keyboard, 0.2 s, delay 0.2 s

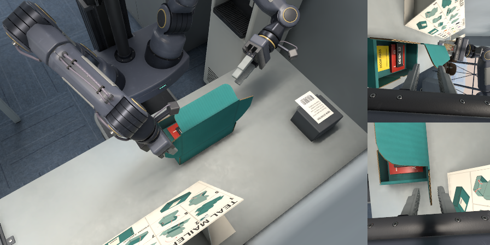R -37 744 335, 36 92 13, 55 -10 -83, 34. L 169 685 531, -62 40 -68, -36 -91 -21, 34. Base. Camera 1689, 1 88 48, 100 -1 0

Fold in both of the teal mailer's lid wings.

L> d8 f1 s2 k4 e11 l12
